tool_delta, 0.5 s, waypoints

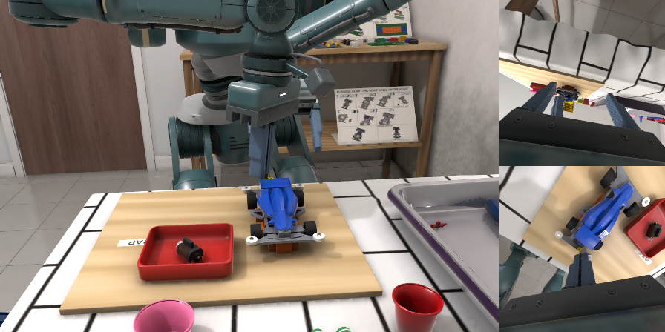R 7 219 540, -10 99 -2, -54 -7 -84, 2. L 53 227 654, 1 66 -75, 100 2 3, 92. Base. Camera 283, -1 37 93, 100 3 0

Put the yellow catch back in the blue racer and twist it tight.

R505497501500499508498 L500500500 B500500500
